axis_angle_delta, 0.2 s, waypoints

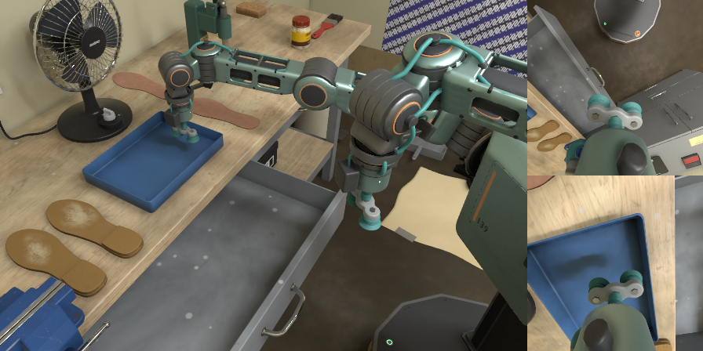R 681 -529 865, 0 0 -100, -71 70 0, 40. L 459 13 1086, 0 0 -100, 0 100 0, 40. Camera 724 447 1599, -18 -72 -67, -97 25 0

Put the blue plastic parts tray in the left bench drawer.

right position: 0.0 0.0 -0.6
left position: 0.0 0.0 0.0
